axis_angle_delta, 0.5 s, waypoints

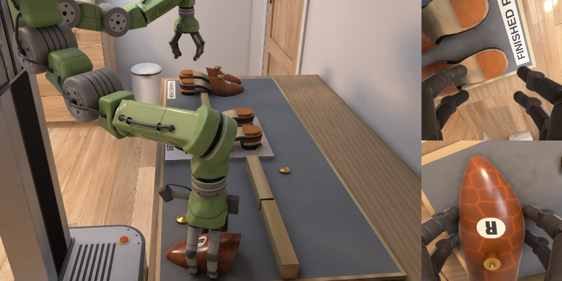R 431 -539 25, 0 0 -100, 28 96 0, 75, tips 19 -46 147, 18 45 146, -18 47 146, -18 -47 146. L 422 411 128, 0 0 -100, -93 38 0, 61, tips 19 38 146, 18 -38 146, -18 -39 147, -18 38 147. Base. Camera 384 -1086 565, 8 87 -48, 100 -8 1

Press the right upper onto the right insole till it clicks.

right position: 0.0 0.0 -0.1; gripper: 5.7; thumb: 0.0 1.5 -0.1; index: 0.0 -2.7 -0.4; middle: 0.0 -2.8 -0.3; ring: 0.0 2.8 -0.4
left position: 0.0 0.0 0.0; gripper: 6.1; thumb: 0.0 0.0 0.0; index: 0.0 0.0 0.0; middle: 0.0 0.0 0.0; ring: 0.0 0.0 0.0
base: 0.0 0.0 0.0
